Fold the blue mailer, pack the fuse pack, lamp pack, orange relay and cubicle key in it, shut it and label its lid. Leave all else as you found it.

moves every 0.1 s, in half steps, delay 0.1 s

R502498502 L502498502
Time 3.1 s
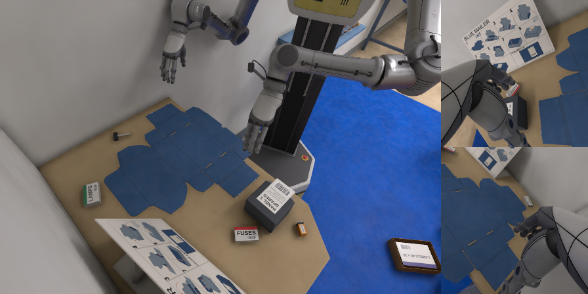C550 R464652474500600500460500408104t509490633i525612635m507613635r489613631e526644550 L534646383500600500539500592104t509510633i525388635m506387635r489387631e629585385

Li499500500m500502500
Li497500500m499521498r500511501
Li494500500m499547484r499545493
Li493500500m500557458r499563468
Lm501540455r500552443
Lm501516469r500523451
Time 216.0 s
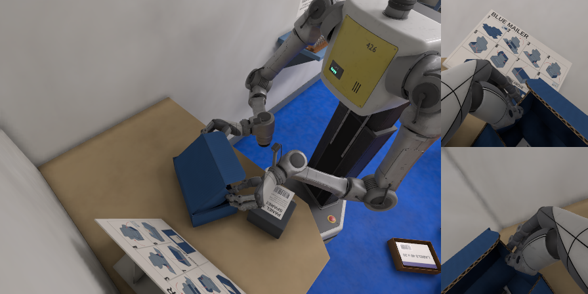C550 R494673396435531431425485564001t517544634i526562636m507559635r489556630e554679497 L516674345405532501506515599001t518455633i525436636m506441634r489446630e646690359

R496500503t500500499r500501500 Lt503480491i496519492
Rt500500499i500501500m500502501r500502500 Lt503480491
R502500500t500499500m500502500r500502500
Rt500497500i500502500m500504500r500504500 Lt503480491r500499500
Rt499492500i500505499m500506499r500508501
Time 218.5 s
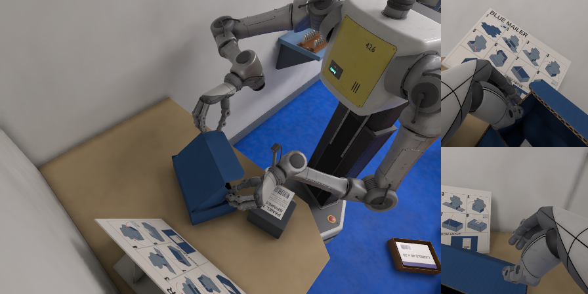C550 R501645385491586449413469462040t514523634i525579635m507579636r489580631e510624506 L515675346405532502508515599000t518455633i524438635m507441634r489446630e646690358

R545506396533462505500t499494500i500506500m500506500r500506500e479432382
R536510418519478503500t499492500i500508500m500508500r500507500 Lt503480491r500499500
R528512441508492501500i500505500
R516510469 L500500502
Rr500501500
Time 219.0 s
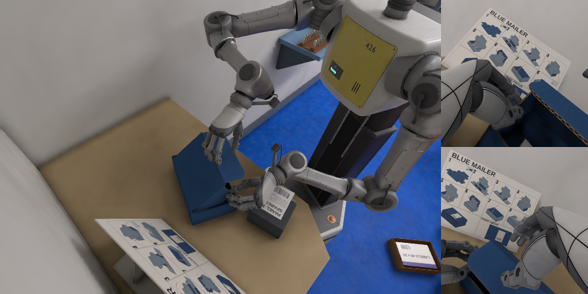C550 R511647362499596471428479433057t513515634i525588635m507588636r489588631e505611480 L515675345405532503508515599000t518455633i524438635m507441635r489446630e646690358

hold
hold
R500516498498502500500
R497534496498504500500 L500500500500502500500t503485494i499513495r500501500
R497542496 L495496495500506500500t501495499i500505499m500501500
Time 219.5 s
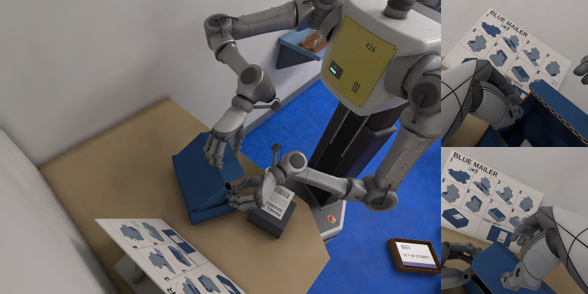C550 R512649360499596471428479434059t512513634i525588635m507589636r489589631e506613478 L515675345405532503508515599000t518455633i524438635m507441635r489446630e646690358

R498536498500504500500 L490492489500508500500t500501500i499500500m500499500r500499500
R498522500 L493492491i499499500
Lt500499499m500498500r500498500
Lt500499499i500498500m500498500r500498500
L502498502t500501499i500497500m500496500r500496500
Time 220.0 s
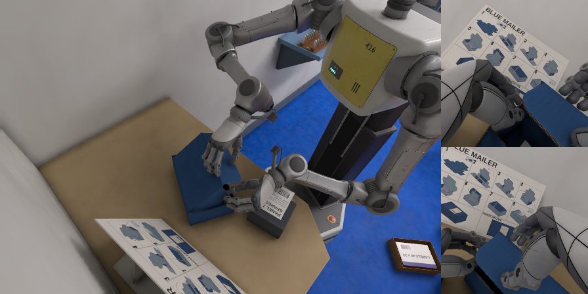C550 R511657359499596471426479436058t513514634i525588635m507589636r489589631e507618477 L513674344405532506511515598005t517459633i524437635m507440635r489445630e646689355

Lt499505500i500494500m500493500r500492501
Rt500499500 Lt499507500i501496500r500490501
Rt500499499 Lt499506501r500491501
L502498502t499504501i501499500m500498500r500494500
Rt500499500 L511502504500502498500t499503501m500498500r500496500
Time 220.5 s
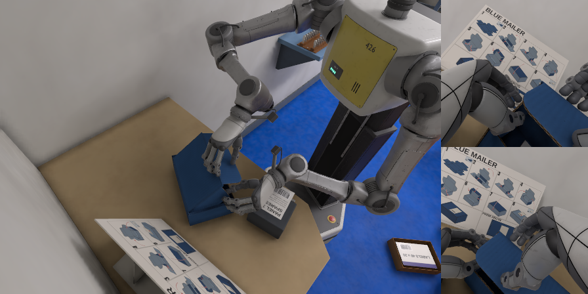C550 R511657360498596471426479436059t513514634i525588635m507589636r489589631e507618477 L514674344405532506511515598017t516465633i525432635m507432635r489434631e646689355

Rt500499500 L521504507499504494500t500502500i500498500m500498500r500497500e518496485
L532506509501510490500t500502500i500498500m500498500r500497500e530492471
L535504505500516486500e532486455
L525496490502520469500t500503500i500498500m500497500r500498500e506470416
L510486472501524451500i500498500r500498500e468452377
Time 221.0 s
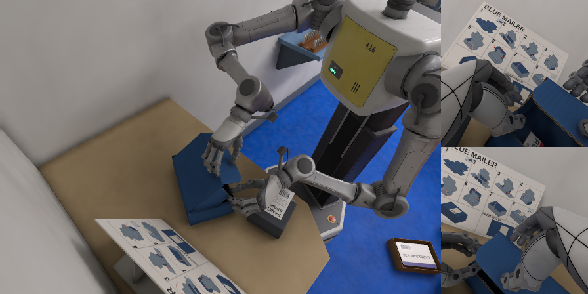C550 R511657360498596471426479436059t512513634i525588635m507589636r489589631e507618477 L519676345408538512519514597023t515469634i525430635m507430635r489429631e652688350

L501480464501528437500t499503500i500497500m500497500r500497500e438430355
L498482462500530431500r500498500e420414356
Rt500500501 L500482462499532427500t500503500i500497500m500497500r500497500
L499482464500534429500
L484486472498540446500t499504500i500496500m500496500r500496500
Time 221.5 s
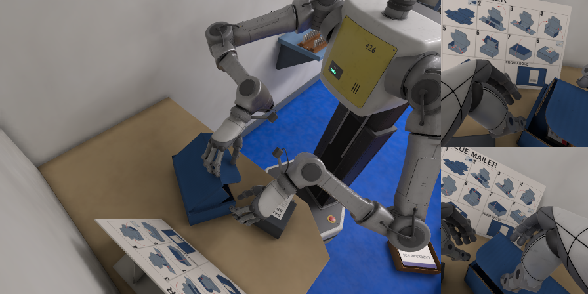C550 R511657359498596471426479436060t512512634i525588635m507589636r489589631e507618477 L521674337445578531545496589031t515473634i525426635m507426635r489425631e638670317

Rt500501500 L463496483499550466500t500502500i500498500m500498500r500498500
L445508496501556494500t499504500i500496500m500496500r500496500
L434514506504556516500t500502500i500498500m500498500r500499500
Rt500501500 L439516509507548523500t499505500i500495500m500496500r500496500
R502498502 L451514509507538521500i500497500
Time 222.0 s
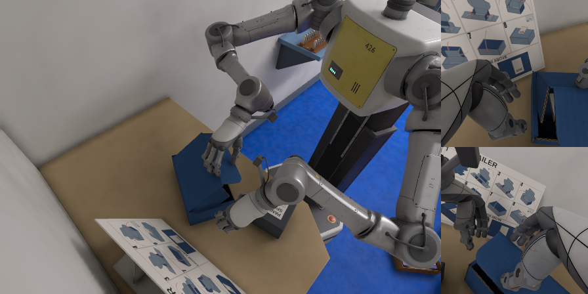C550 R511657360498596471426479436060t512513634i525588635m507589636r489589631e507618477 L512675333481587545577485562041t514477634i525421635m507421635r489420631e625654304

Rt500501500 L473508506504522514500
hold
hold
L501500504500498502500
hold
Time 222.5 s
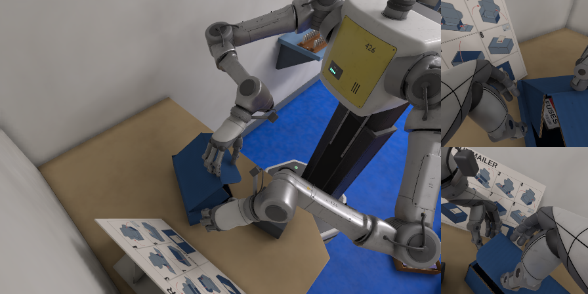C550 R511657359498596471426479436059t512513634i525588635m507589636r489589631e507618477 L506676334482584551588491546047t513481634i525418635m507418635r489417631e623653304

hold
Rt500501499
hold
R501498504 L501498504
R499498504t500501500 L501498506
hold
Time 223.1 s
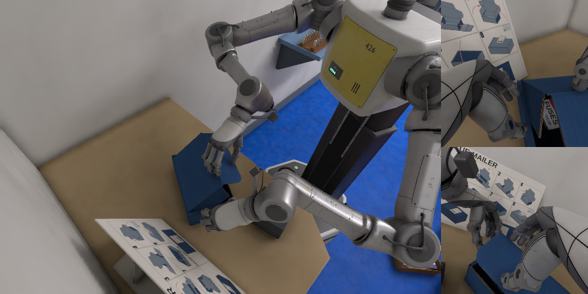C550 R511656360498596471426479436059t513514633i525588635m507589636r489589631e507618477 L506677334481584551588491547047t513481634i525418635m507418635r489417631e623654304

hold
hold
L495504507500502500500t500502500i500498500m500498500r500498500
L489510510500504500500t500501500
Rt500500501 L486514512500504500500t500503500i500497500m500497500r500497500
L489514510498504500500
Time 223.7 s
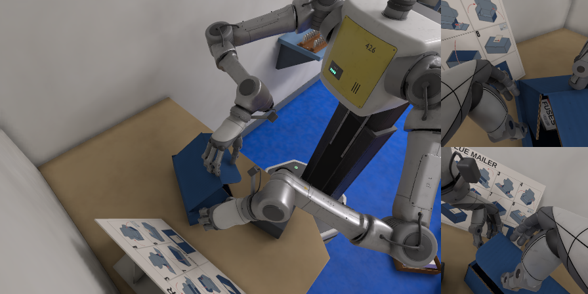C550 R511656360498596471426479436058t513514634i525588635m507589636r489589631e507618477 L504678336482584551589491545050t513482634i525416635m507416635r489416631e622654305

L495512507
R500500502500500498500t500498500i500502500m500501500r500502500 L498512502
R492506499503502493500t499496500i500504500m500503500r500504500e499492494 L500514502500500500500
R481512495504506489500t500497500i500501500m500501500r500501500e499490490 L503516504
R481518493t499494500i500503500m500504500r500503500
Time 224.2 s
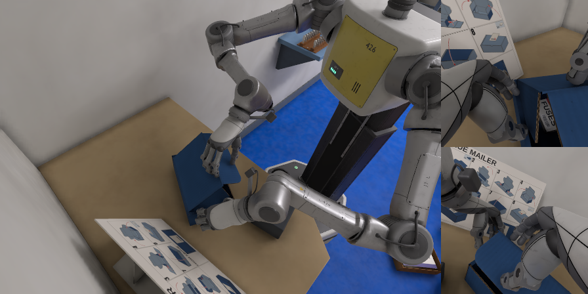C550 R510657359501596472425482436063t512512634i525591636m507590636r489591631e507618477 L503680336482584551589492544053t513484634i525416635m507415635r489414631e621655306

R485522496498502500500m500502500 L501516504i499498500
R490524498493500507500t499496499i500504500m500504500r500504500 L501516504i499498501
R490526499493500507500t500499500i500501500m499500500r499500500
R490526499493500507500t500502500i500498500m500499500r500499500 Li498497501
R490526501493500507500t500509500i500494500m500496499r500495500 Lt500499501
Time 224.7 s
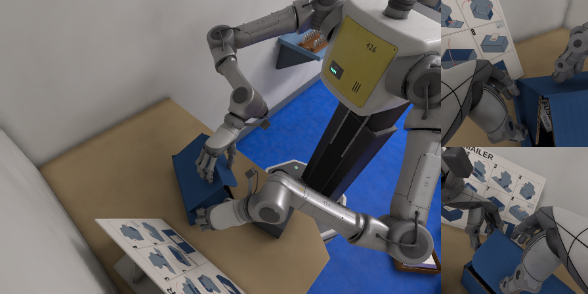C550 R506663358500595470424480438072t511505634i525593636m506593636r488594631e508621477 L503681336482584551590493544053t513485634i526416635m507415635r489414631e621655306

R492524503491500509500t501515500i500492500m500495499r500494500 Li498496501
R495522505490500512500t500507500i500498500m500498500
R497522505487500518500t500505500
R499522506483500521500t499503500i499498500e519548519 Li499496500
R501520508483500521500t499502500
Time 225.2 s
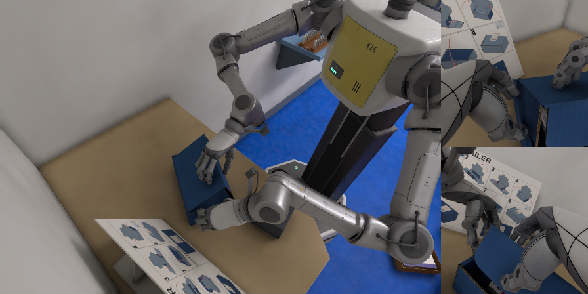C550 R505668358489592461427466441062t512511634i525589636m507590635r488588631e511630480 L503680336482584551589493544053t513484635i525415636m507415635r489414631e621655306

R501518508483500521500t499503500i500499500 Lt500499500
R503518506486500516500t499503500
R501514506488498514500t500507500i500496500m500496500r500498500
R499508504t500507500i500495500r500495500 Lt500499499
R498506502t500506500i500494500m500496500r500495500
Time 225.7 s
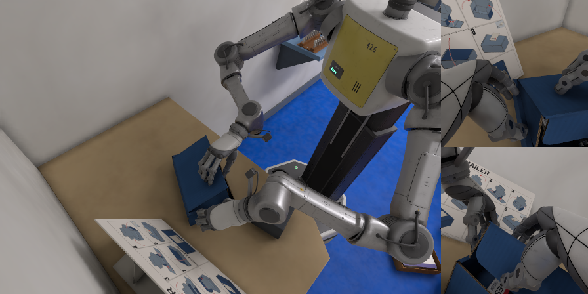C550 R505671359476584451433449445058t513514634i525588636m507588635r488586631e516641484 L503681336482584551590492544054t513484634i525414635m507415635r489414631e621655306

Rt500506499i499493499m500496499r500495500
Rt500506499 Lt500499500
Rt500506500m500498500
R503506504498500502500t500507500i500495500r500499500
R505510505495500505500t500507500
R505514505495500505500t500506500
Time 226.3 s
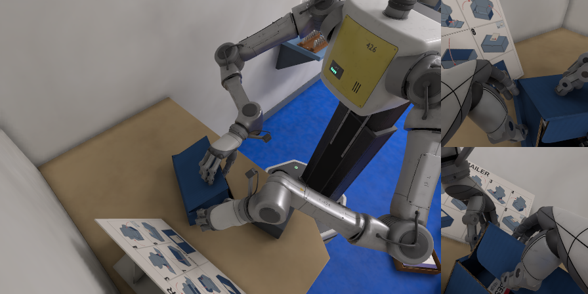C550 R505672359476583450434448446056t513514634i525586635m507586635r488581631e517643485 L503681336482584551589493544054t513485634i525415635m507415635r489414631e621655306

R505514505497500505500t499506499
R505512505500500500500t499505499
R505512505503500495500t499505499 Li500496500
R503510504507500491500t499505500m500497500 Lt500498501
R503508504510500488500t499504500i499496500m500498500r500499500
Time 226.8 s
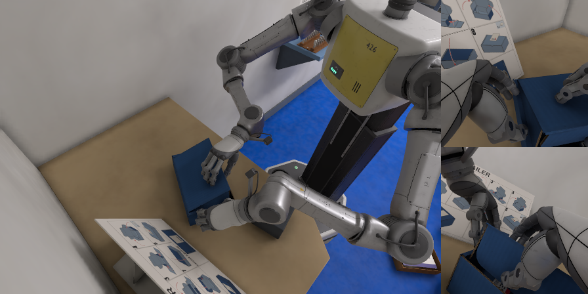C550 R506674359474582449435446447055t513515634i525586636m507586635r489582631e519646486 L503681336482584551589493544054t513484634i525414635m507415635r489414631e621655306

R505504505518502483500t500501500i500499500m500499500e477460483
R505500507525502478500t500501500i500501500m500500499r500501500 L502512502
R505496507527502476500t500500499i500502500m500500499 L508492487
R505498507526502474500t500501500i500501500m500499500 L520468471498498500500t500498500i500500501m499501500r500501500
R507502505525502476500t500499500i500501500r500499500 L550446470488494504500t500497499i500503500
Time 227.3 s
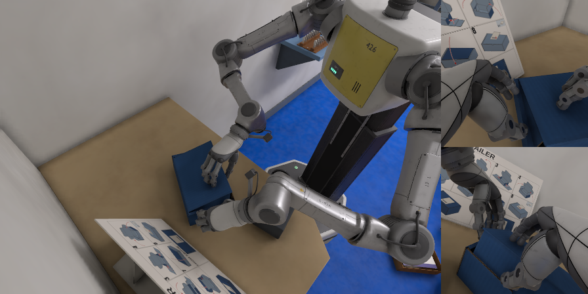C550 R508675361487592463427466440057t513515634i525587636m507589635r489585631e514637482 L503681335483584551589491544054t513483635i525412635m507415635r489414631e621654305

R511504504525502480500t500497500i500503500m499500500r500501500 L584444483479486507500t500492499i500506500m500502500r500504500
R513508506522500487500t499494500i500506500m499504500r500506500 L611464510469480509500t500499500i500501500m500501500r500501500
R511512506521500489500t500498500i500502500m499500500r500505500 L622484534463476511500t500499500i500502500m500504500r500504500
R507520505515500494500t499497500i500503500m499501500r500507500 L627496550459474512500t500499500i500505500m500505500r500504500e586548534
R505524503512502498500t499496500i500504500m499501500r500507500e501492478 L624498557459472512500t501497500m500505500r500505500
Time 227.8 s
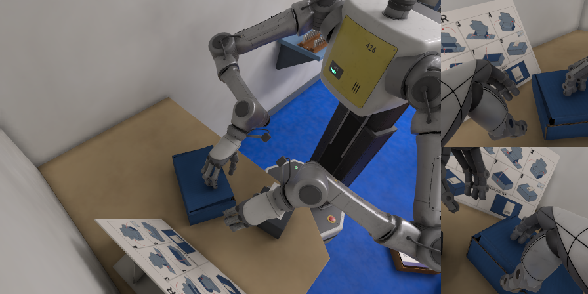C550 R510678362502598482423490437067t512510634i525591636m507595635r489589631e511627475 L524671332471591530583507556047t514479634i525415636m506417635r489417631e640655303

R502522502508502501500 L613500568455470513500t501496500i500505500m500505500r500505500
R500518502505500503500m500501500 L601504584450466516500i500506500m500505500r500505500
R501518504502500502500 L585508597446464516500t501497500i500506500m500504500e495602628
R501520504 L572510605446464516500t500494499i500504499m500501500r500504500e500606664
L564512602449464514500t500501500i500502500m500501500r500501500e521592683
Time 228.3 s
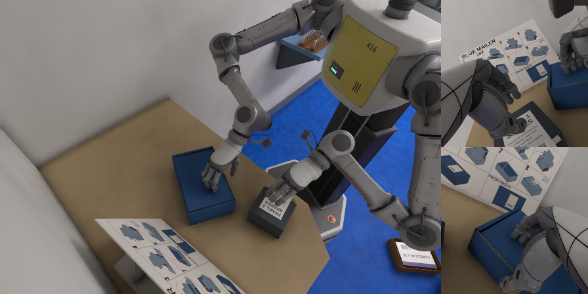C550 R511681362500599488423493437073t511507634i525595636m506596634r489596631e511627472 L552671348456588481561545566033t515474634i525425636m506425635r489425631e651675324

L561512596451466513500t500499500i500503500m500504500r500503500e542566678
Rm499501503 L550510582459472510500i500501500m500501500e545538643
L538508563469478509500t501487497i499506498m500503499e536518604
Rm499501504 L519506534482488505500t500499500i500501500m500501500e520506556
L506504513t500499500
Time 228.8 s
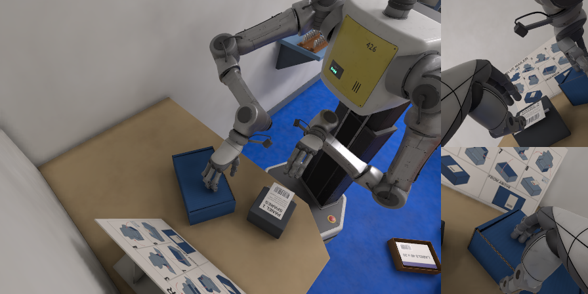C550 R511681363499599488423492437073t511506634i525595636m507596634r489596631e511627472 L566672368458567438536575556025t515469633i524429635m506428635r489429631e660690363

Lt500493498i500505499m500503499
Rm499501503 Lt499502501i500499500m500499500
L500498500500500500500t500496500i500503500m500502500
Lt499505502i500497501m500499501
R500516502m499502503 L495512495
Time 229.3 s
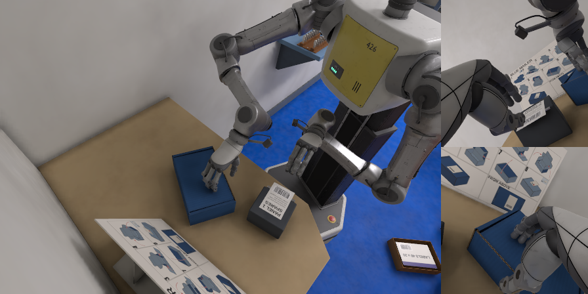C550 R511681362499599487423491437073t511506634i525595636m506595635r489596631e511627472 L567673369459564435535577554019t516465633i525432635m506430635r489429631e661690366

R500508502 L489536483
R501488504 L484550472
R499462504 L478550463
R488446516504492497500t501504500i500497500m500496499r500497500 L476536463t500499500i500501500m500501500r500501500
R475448538504478499500t501505500i500496500m501496498r500495500e475442548 L481518464
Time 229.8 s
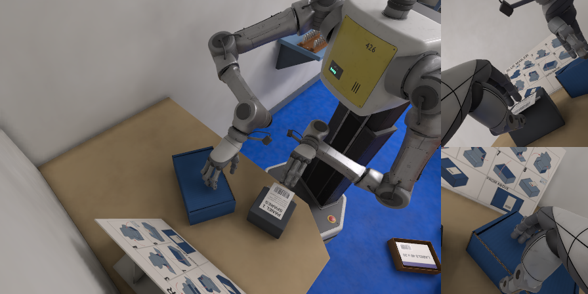C550 R510677363501599489423494436073t511507634i525595636m506597638r489596631e510625472 L563683363459564435535577554023t515469634i524430635m506429635r489429631e662689361

R464466558504468501500t501505500i500493500m501494498 L486504476t501496500i500503500m500503500r500503500
R456482569504462501500t501505500i500496500m500494499r500495500 Lt500498500i501500500m500501500r500504500
R454492571506460501500t501507501i500494500m500492500r500493500 Lt501494498i500503499m500502499r500506500
R454494570506460501500t501509500i500495500m500495500r500495500 Lt500498500i500502500m500502500r500502500
R453494568505462503500t502510500i500493500m500494500r500494500e494440566 Lt500497500i500504500m500504500r500503500
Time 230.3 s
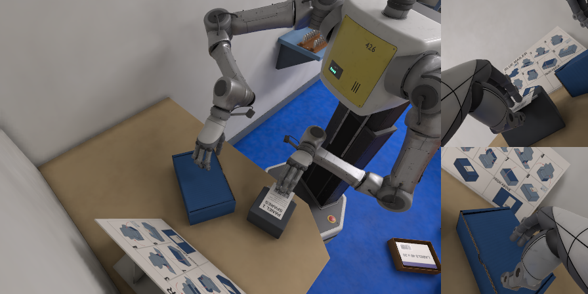C550 R500671379502600494446496416054t513516634i525587636m506586636r489586631e505612489 L560684359459564436535576554015t516464633i525433635m506432635r489435631e661688358

R453494568505462503500t502509500i500492500m500494500r500493500 L502500500t500499501r500505500
R457494565504462501500t502509500i500490500m500492500r500490500 L502498500t500497500i500504500m500505500
R458492561504466501500t500503500i500494500m500491500r500489500 L502494500t501496500i500504500m500504500r500505500
R468492545504476501500t500503500i500494500m500494500r500495500 L502488500t501496500i500504500m500504500r500505500
R485496522502488502500t500503500i500495500m500495500r500496500 L502480500t501496500i500504500m500505500r500505500e489502496
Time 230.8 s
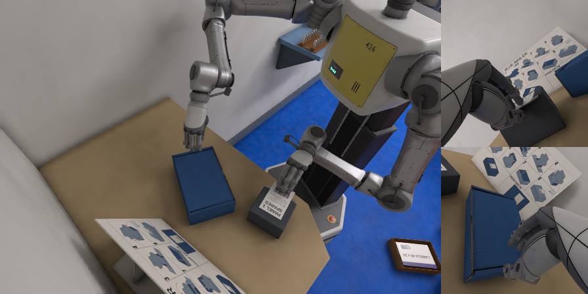C550 R488669395501600498476499403031t515527634i525575636m506574636r489573632e504596504 L560683359459564436535576554006t517460634i525438635m506439635r489441631e661688358

Rt500504499i499496499m500499499 L502470502t501496500i500504500e485502496
Rt500501500i500498500m500498500 L504460501t501496500i500504500m500505500r500501500e484504500
Ri500499500m500499500 L505450503t500499500i500501500m500500499r500501500
Rt500504499i500497499m500498499 L505444505t500495498i499502499m500501499
Rt500501500i500501500m500499500 L505438505t501492497i499503498r500502499
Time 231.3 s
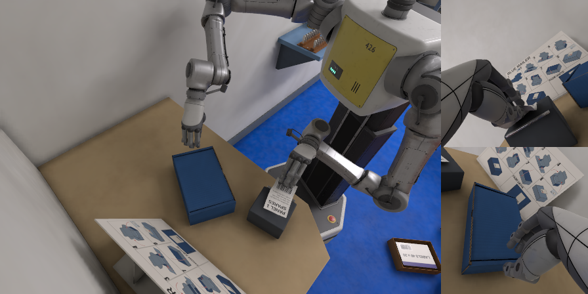C550 R487669397501600499479499402025t515530634i525570635m506571635r489571632e505593505 L560674359459565436535576554000t517456634i525442635m506443635r489445632e658689358

Ri500501500 L505438503t500497499i499502499
L502452500t500497499
L502476500t500495498i499503499m500502499
Lt500494498i500504498e493498493
Lt500494498i500505498m500502499
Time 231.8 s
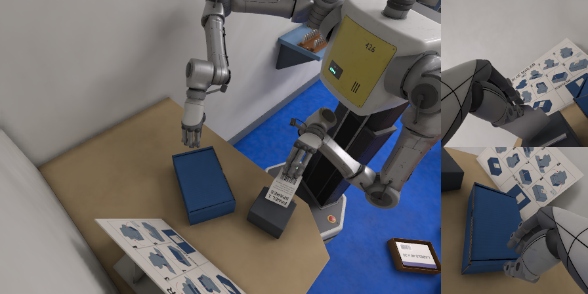C550 R487669397501600499479499402023t515531634i525570635m506570635r489571632e505593505 L561663360459565436535576554000t518455634i524442635m506443635r489446631e653690362

Lt500493497
Lt500493498m500503499
Lt500493498
Lt500493498
R504498499 L502500498t500493498
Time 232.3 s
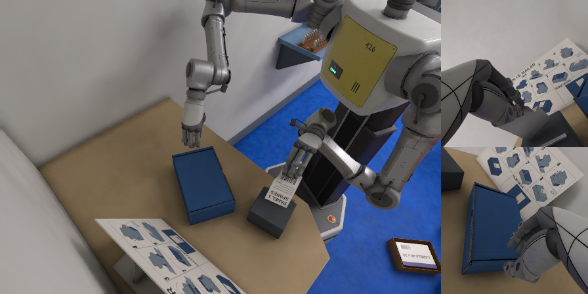C550 R487669397501600499479499402023t515531634i525570635m506570635r489571632e505593505 L561663360459564435535576554000t518454634i525443635m507444635r489446631e653690361

Lt500493498
Lt500493498
Lt500493497i498505498
L502498500t500493497
L498496500498502500500t500493497i499506498m500503498
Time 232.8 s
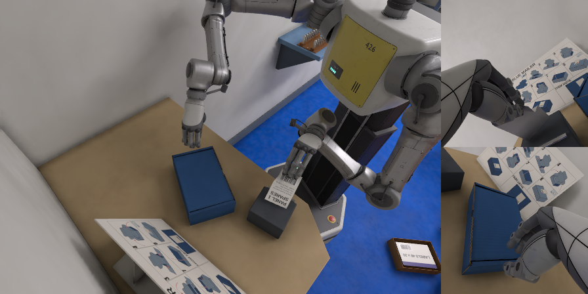C550 R488669397501600499479499402023t515531634i525570635m506570635r489571632e505593505 L561663359459564435535576554000t518454634i525442635m507444635r489446631e653690360

L471488506498510500500t500492497
L437480513500520500500t500492497m500503499
L406472520502530502500t500491497e424496477
R502500500 L388470523500536502500t500490497e412490466
L378476522500540500500t500490496e411486461
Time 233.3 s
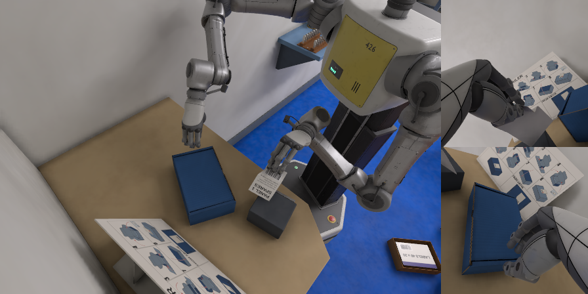C550 R487669397501600499479499402023t515531634i525570635m506570635r489571632e505593505 L545659363449564443543577548000t518454634i525443635m507444635r489446631e644690358

L374486523500540500500t500490496i498506498e417480458
L374492523500540502500t500490496e423474455
L374494523500540502500t500491497e426468452
L376498522502540502500t499491497e428464452
L382498520502538502500t499491497e432462453
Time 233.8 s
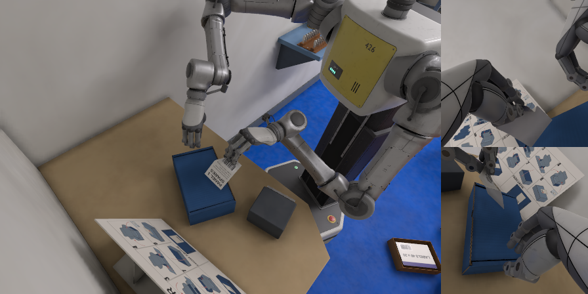C550 R488670397501600499479499402023t515531634i525570635m506570635r489571632e505593505 L512656370433564462557577530000t518454634i525443635m507445635r489446631e622684348

L401498515502532502500t499490496e442466462
L425496511500526502500t499490496m499503498e455470470
L459496508500516502500t499490496
Lt499491497
L502498500t499491497
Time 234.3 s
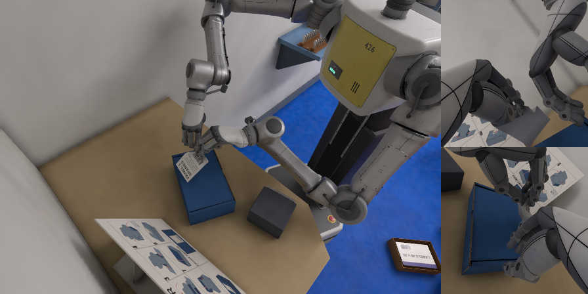C550 R487670396501600499479499402023t515531634i525570635m506570635r489571632e505593506 L491657374427564477562577518000t518454633i525443635m506445634r489446631e609677341

Lt499491497
L502500500t499491497
L500508500t499491497
R502498498502498500500 L500516500t499491497
R492500489502486498500 L502524500t499491497
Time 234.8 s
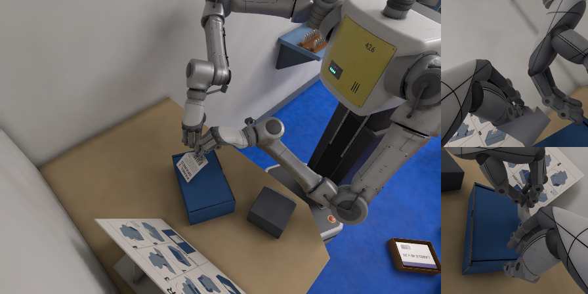C550 R488670397501600499479499402023t515531634i525570635m506570635r489571632e505593506 L491658373426564478561577518000t518454634i525443635m506445634r489446631e609677341

R481500479501476496500 L504528501t499491497
R474500472501472494500 L515534504t498491497
R475500469501470494500 L527540506t499489496e529512502
R478500471501470494500 L536542509t500494498i499504499m500500501e535512501
R483500468499470496500 L536544511t500494498e537512505
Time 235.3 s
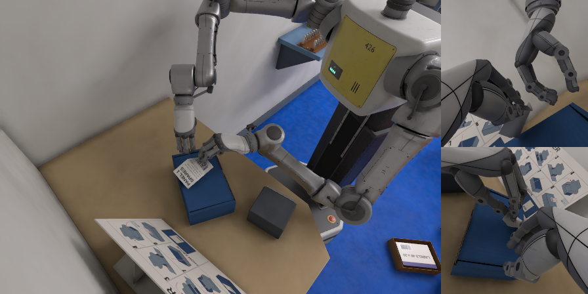C550 R482670391505600501501501400023t515531634i525570635m506570635r489571632e503589495 L494667374426564478561577518000t518454634i524443635m506446634r489446631e615680342

R502502445500480498500 L532542511t500494498i499505498e535512507
R523506422 L527540508t500493498i499506498m500502500e529510506
R534512414 L519526503e516506502
R532518427
R522528454e509520452
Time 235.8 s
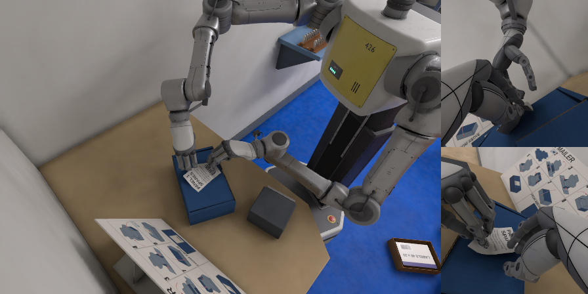C550 R485673372507600502513501401023t515531634i525570635m506570635r489571632e504596475 L501676376426564478561577518000t518454634i524443636m506446635r489446631e623683343

R512536482e506524471 Le496498501
R504534497e504526485
R504526501e503524493
R502516502m500502501e503514493 Lt501491497m500503498
R502514502m500504501 Lt501492497i500504498
